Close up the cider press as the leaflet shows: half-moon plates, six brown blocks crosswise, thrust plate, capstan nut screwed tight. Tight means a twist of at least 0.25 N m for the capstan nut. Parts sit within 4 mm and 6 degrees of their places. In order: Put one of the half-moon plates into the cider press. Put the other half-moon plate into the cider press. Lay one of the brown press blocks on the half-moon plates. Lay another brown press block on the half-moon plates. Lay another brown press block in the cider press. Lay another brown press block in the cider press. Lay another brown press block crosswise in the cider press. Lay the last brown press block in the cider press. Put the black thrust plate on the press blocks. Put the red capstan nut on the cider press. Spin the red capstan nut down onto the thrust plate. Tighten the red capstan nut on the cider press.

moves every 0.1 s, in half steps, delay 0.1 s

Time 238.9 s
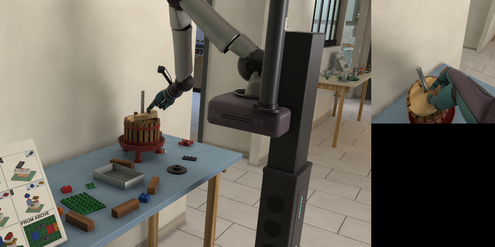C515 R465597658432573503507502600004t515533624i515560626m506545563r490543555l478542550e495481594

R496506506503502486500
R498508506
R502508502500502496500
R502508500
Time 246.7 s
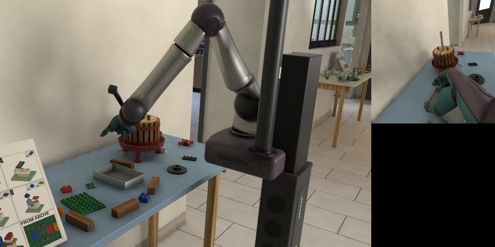C515 R436602581430567526535500594029t515516624i515578626m507544574r490540566l479539560e517500544

hold
hold
R501508472500502500500
R501514442500504500500
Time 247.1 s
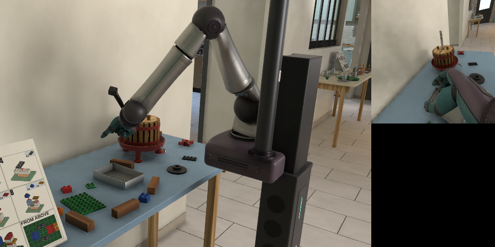C515 R436604581430567526535500594029t515516624i515578626m507544574r490540566l479539560e518502544

R502524410500506502500
R503528392500508502500
R504532384502510504500
R502532380502512504500e483554439
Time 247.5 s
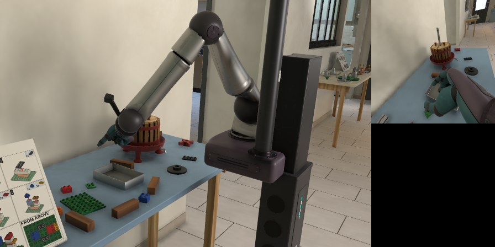C515 R436608566431566529538500592029t515516624i515578626m507544574r490540566l479539560e516506539

R502532380500512502500e483558437
R502532380500514500500
R502530380498514498500
R502532382496512496500
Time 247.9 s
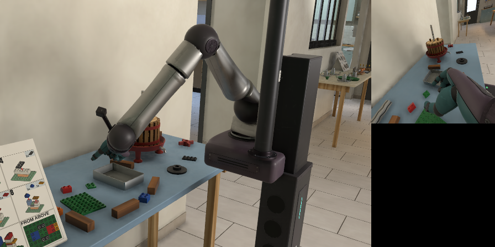C515 R436613546433565535546500589029t515516624i515578626m507544574r490540566l479539560e513515529

R500530382494512494500
R500530382494512492500
R500530382494512490500e480584455
R500532382494510490500
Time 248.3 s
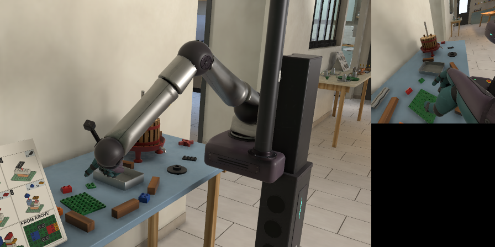C515 R436618525438569538552500585029t515516624i515578626m507544574r490540566l479539560e509526522

R501538388494508492500
R501544400496506496500
R501552432496504498500
R502556464498502500500
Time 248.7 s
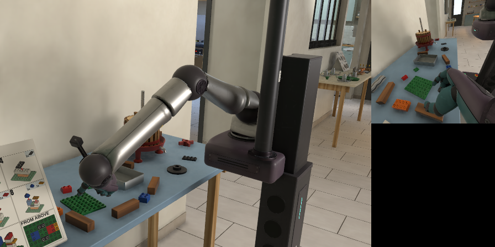C515 R436625506444573539557500582029t515516624i515578626m507544574r490540566l479539560e505542514

R503542488
hold
hold
hold
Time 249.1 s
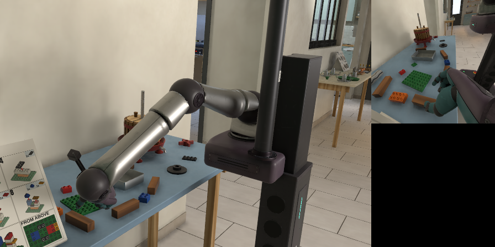C515 R436632503444573539557500582029t515516624i515578626m507544574r490540566l479539560e504552512

hold
R492526502
R486552501500498500500
R486568501
R490562502t500505500i500495500
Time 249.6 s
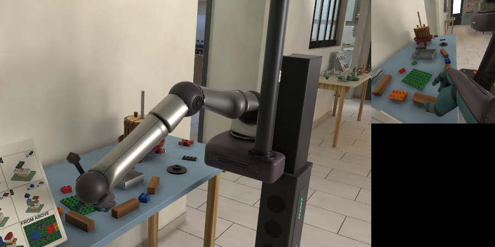C515 R435634503444573539557500582029t515516624i515578626m507544574r490540566l479539560e503555512

R496550502
R500538502t500505500i500494500e502540494
R502522502t500502500
Rt500506499i501493499m500500499r500500498l500500499
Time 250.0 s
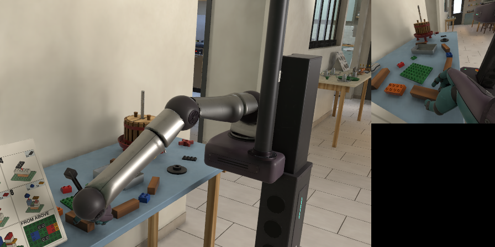C515 R433646503444573539557500582022t515521624i515573626m507544574r490540566l479539560e502564512

Rt500502500i501497500m499500500r500500499l500499500
Ri500501500r500501500l500500501
Rm500500501r500500501l500500501
Rt500499500i499502500
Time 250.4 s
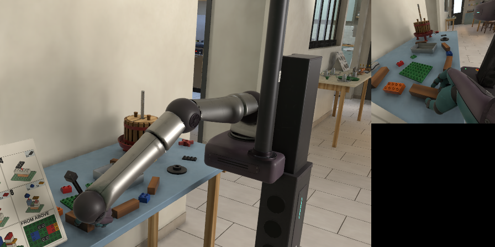C515 R433647503444573539557500582017t515524624i516569625m506543574r490540565l479539559e502565511

Rt500504500i500495500
Rt500505500i500495500
Ri500495500
Rt500499500i500497500
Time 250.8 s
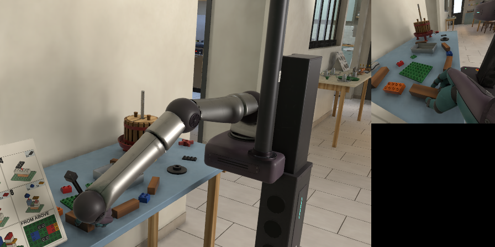C515 R433647503444573538557500583014t515526624i515567626m506543574r490540566l478539560e502565511

Rt500504499i500494499m500500499r500500499l501500499
Rt501510497i502489497m500500497r500500497l501500497
Rt501515496i502486496
Ri502487496m500500497r500500497l501500497
R502496500t501515497i502487496m500500497r500500497l501500497
R502490500m500500497
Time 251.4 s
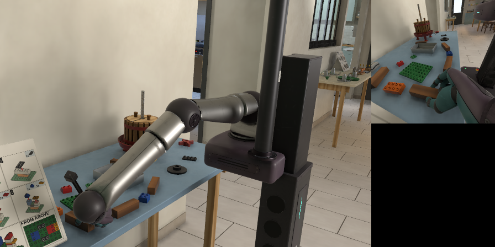C515 R433647503444573539557500582012t515527624i516565625m507544571r490540563l479539557e502565511

R502478502m500500497r500500497l500500498
R502462502i501486496m500500497r500501497l500500498
R502448502
R502436500t502514496m500500497r500501498l500501498
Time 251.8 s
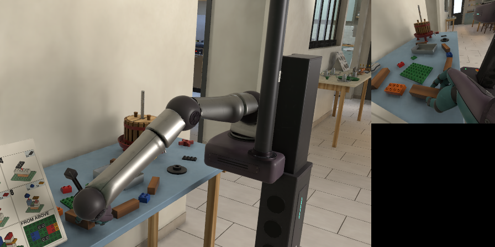C515 R433644503444573538556500583012t515528624i516565625m507544567r490540560l479539554e502563511

R504442502
R504462502
Rm500501498r500501498l500501499
hold
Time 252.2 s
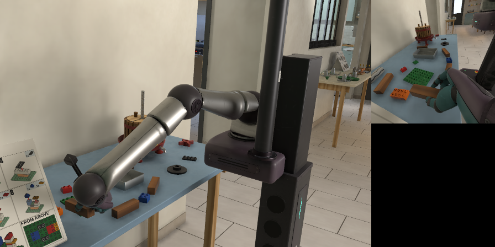C515 R433635503444573538556500583012t515528624i515565625m507544565r490541558l479540552e503555512

hold
R505488530t501514496r499502499l500501499
R509478563
R515468599502500502500e509406528
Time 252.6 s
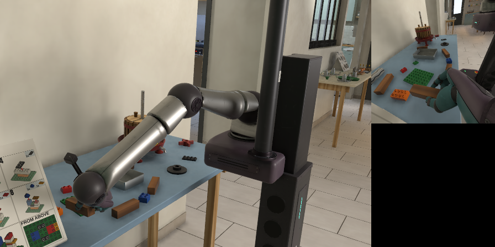C515 R433634504444573538556500583012t515528624i515565625m507545563r490542556l478541551e503554512

R518464615502500504500e514400533
R520460625502500504500e516402537
R520460627504500504500
R522460629504500504500
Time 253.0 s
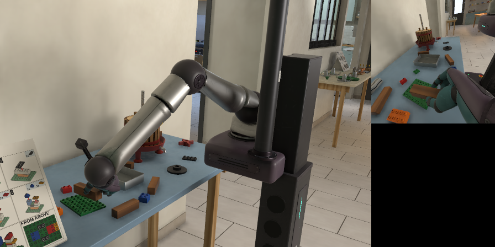C515 R436629522442572539556501583012t515528624i515565625m507545563r490543556l478542551e505537518

R522460627504500506500
R522460627504500506500
R522460627504500506500e520440539
R520460627504500506500
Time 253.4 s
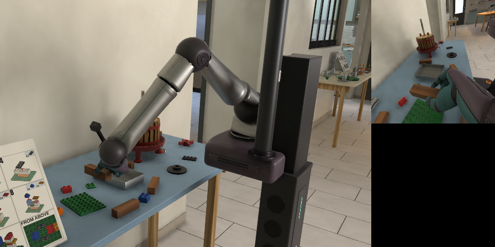C515 R439622544440569540556501583012t515528624i515565625m507545563r490543556l478542551e507523526

R520460627504500506500
R520460627
R522460629502500502500
R522460629e520454547
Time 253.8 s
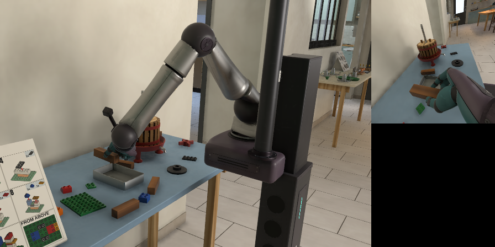C515 R442616566437566541555501583012t515528624i515565625m507545563r490543556l478542551e511513534

R520460627500500500500
R520460627
R520458627498500498500
R520458627496500496500
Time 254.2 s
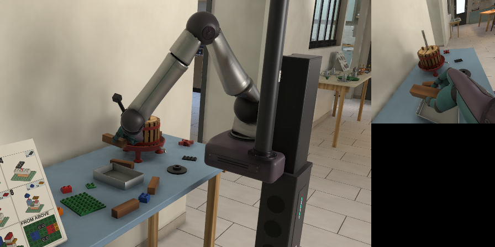C515 R445609588437566541555501584012t515528624i515565625m507545563r490543556l478542551e514505542

R520458627496498496500e521464557
R520460627496500496500e519470553
R520460627496500496500e520472551
R520460627496500496500
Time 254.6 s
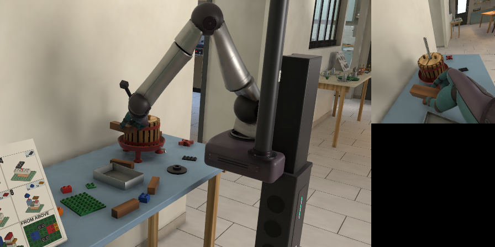C515 R447603607438568539554501584012t515528624i515565625m507545563r490543556l478542551e517499553

R522458629496500496500
R522460629
R522462627498500498500
R524476619
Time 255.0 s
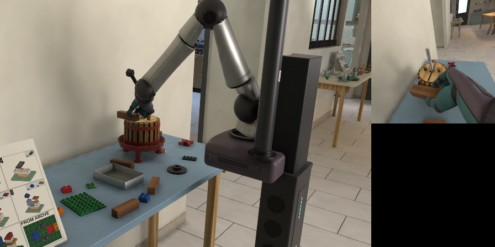C515 R450597629440571537554502584012t515528624i515565625m507545563r490543556l478542551e520495562

R527490607e487504529
R528512583
R525524557
R521520531
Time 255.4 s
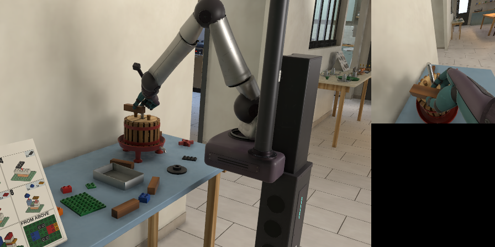C515 R454594650441572537554502584012t515528624i515565625m507545563r490543556l478542551e519495568

hold
hold
R504500500
hold
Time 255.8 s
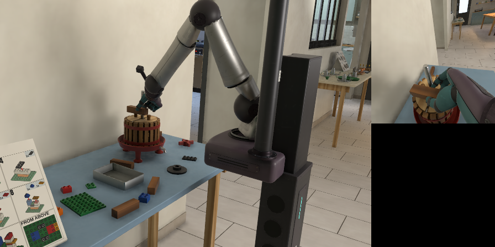C515 R456597654440571537554502584012t515528624i515565625m507545563r490543556l478542551e516497569

hold
hold
R508506502502500502500
R512514505
R512518505502500502500
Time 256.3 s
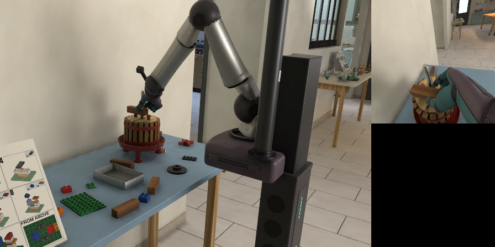C515 R457597654440571537554502584012t515528624i515565625m507545563r490543556l478542551e516497568

R506518502
R504518502
R502520502
R502518500
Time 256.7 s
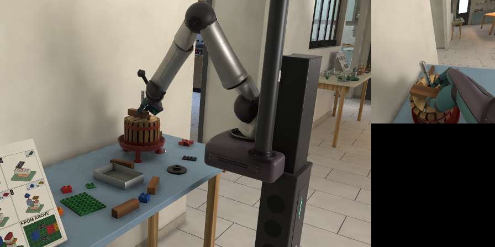C515 R458601655440570538554502584012t515528624i515565625m507545563r490543556l478542551e512499567

R502516500
R504512500
R504508500
hold
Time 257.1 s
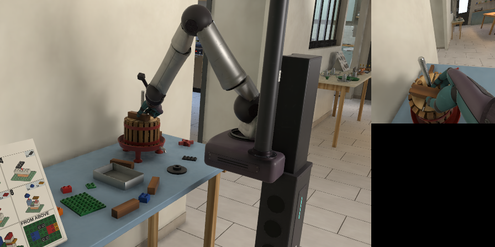C515 R457604655440570538554502584012t515528624i515565625m507545563r490543556l478542551e509501567

hold
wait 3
R504502500
hold
Rt500514496
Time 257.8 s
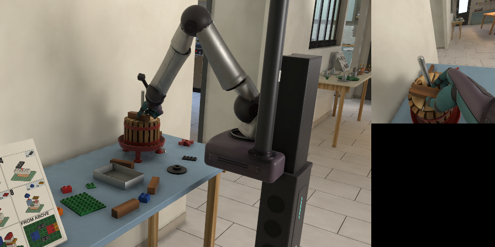C515 R458604655440570538554502584012t515528624i515565625m507545563r490543556l478542551e509501567

hold
hold
R502498500
hold
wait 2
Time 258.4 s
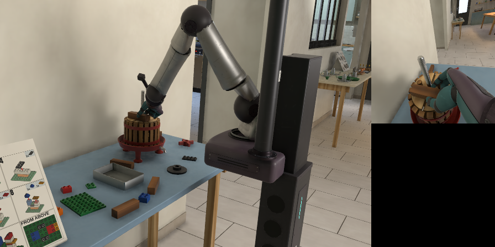C515 R457604655440570538554502584012t515528624i515565625m507545563r490543556l478542551e509501567

R504500500t500508498i501491498
R504502500502500502500t500501500i500499500
R504502500502500504500t500498500i500502500
R502502498502500504500t500497500i500504500
R502500500502500504500t500496500i500504500
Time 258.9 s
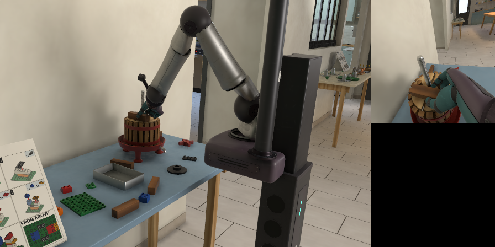C515 R458604655439569538554502584015t515526624i515567626m507545563r490543556l478542551e509502566

Rt500497500
Rm500499504r500499502l500499501
R502498500m500500506r500498506l501498505
Rm500500506r500499504l500499504
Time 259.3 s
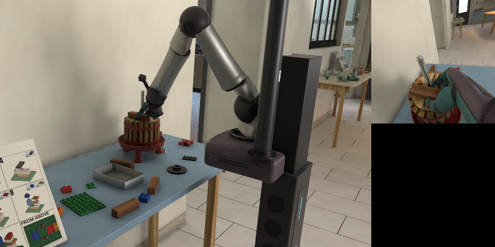C515 R457604655438568539554502584019t515523624i515571626m507544565r490542557l478541551e508502565

Rm499500506r501497504l501498504
R504492500500500498500m499499505r501498504l501499504
R508478498498500496500l501499504
R519462489498496496500t500494500i500506500m500500502r500500502
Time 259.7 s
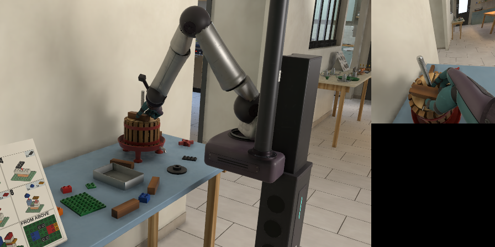C515 R458604655439569539554501584019t515523624i515571626m506543572r491539563l479539557e508502565

R535450474498488498500r500500502
R543452446498478500500l500500501
R540464418500470500500m500500501r499501501
R529478393502464502500r499501501
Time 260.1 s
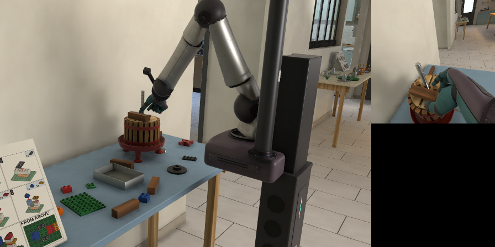C515 R463596649437570533547502588028t514517624i515577626m506544574r491539565l479539559e520495566

R516490383502460504500
R508496378502458506500
R506498380502456508500
R506500384502456508500
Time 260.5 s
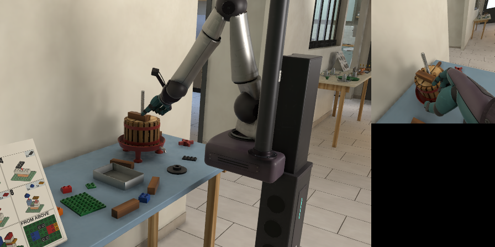C515 R465594628429568518526501597028t514517624i515577626m506543574r490540566l479539560e536488566

R503500386502456508500
R501500388500456506500
R501500390500456502500
R501500392500456500500
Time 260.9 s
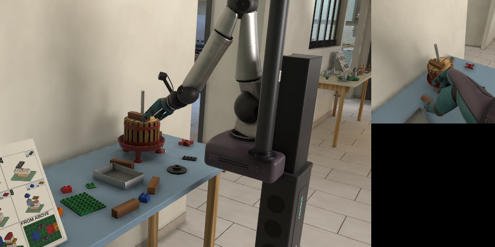C515 R465594610425566502503500600028t515517624i515577626m506543574r490540566l479539560e545486568

R501500392500456498500
R501504394500456496500
R501508394500456494500
R501516396502456490500
